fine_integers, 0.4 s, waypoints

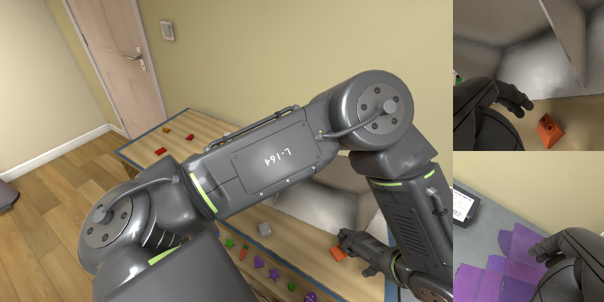R 504 -351 336, 0 0 -100, 100 0 0, 81, tips 13 -10 103, 18 89 104, 3 90 105, -11 90 102, -24 88 86. L 454 10 75, 0 0 -100, -41 -91 0, 64, tips 13 -1 105, 20 -77 105, 5 -78 105, -8 -34 55, -18 -33 50. Base. Head 55 42. Camera 102 65 571, 43 61 -67, 82 -58 0
50396,-35054,33609,22210,22210,28,8060,1254,-1037,10329,1775,8900,10427,331,8963,10528,-1054,8991,10218,-2367,8784,8576,45433,1021,7500,-30692,6512,-54,6365,1252,-131,10504,2034,-7741,10549,487,-7771,10536,-830,-3373,5545,-1756,-3319,4985,0,0,0,9574,7333

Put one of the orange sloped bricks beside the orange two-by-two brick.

50290,-35080,33639,22222,22227,-9,8060,1252,-1034,10330,1776,8898,10428,330,8961,10529,-1056,8989,10218,-2368,8783,8577,45364,1042,7541,-30687,6549,-81,6406,1256,-131,10507,2032,-7758,10547,484,-7788,10537,-832,-3374,5542,-1799,-3304,4947,1227,-2470,1202,9572,7333
